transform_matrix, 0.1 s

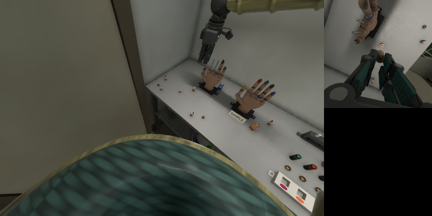R 732 55 996, 0 1 -100, -99 16 1, 16. Camera 115 29 1367, 51 23 -83, 41 -91 0
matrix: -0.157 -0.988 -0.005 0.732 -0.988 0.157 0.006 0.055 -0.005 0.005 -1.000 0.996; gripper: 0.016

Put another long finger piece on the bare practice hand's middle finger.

matrix: -0.310 -0.951 -0.001 0.758 -0.951 0.310 -0.002 0.024 0.002 0.000 -1.000 1.017; gripper: 0.000
